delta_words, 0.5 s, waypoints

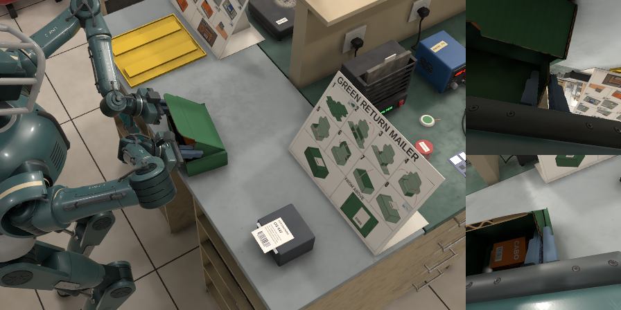R -120 1326 952, 82 48 31, 34 2 -94, 2. L -185 1321 1117, 81 47 33, -39 3 92, 16. Base. Camera 2278, -1 82 58, 100 1 0

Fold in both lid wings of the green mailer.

R up 1 tipaway 0 close 2 L left 35 up 21 near 3 tipaway 0 open 4 B500500500
